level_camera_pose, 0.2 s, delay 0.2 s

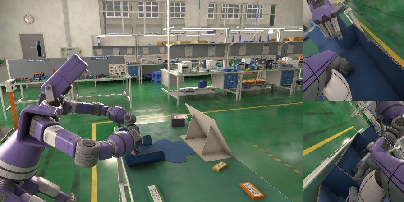R -106 638 1183, 21 96 18, -33 -10 94, 0, tips 19 37 106, 20 51 108, 7 45 63, -10 43 56. L -136 676 1340, 2 100 -2, -31 3 95, 96, tips 16 10 122, 21 -106 124, 4 -105 125, -12 -107 121. Base. Camera 691, 0 24 97, 100 2 0
R473659546521596518467490594000t500500500i500500500m500500500r500500500 L466669585502600498469503595096t500500500i500500500m500500500r500500500 B500500500

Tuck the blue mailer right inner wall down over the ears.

R479666547521596518467490594000t500514492i503486490 L465673586500600500470500595086t497498500i500500501m501505502r500501500
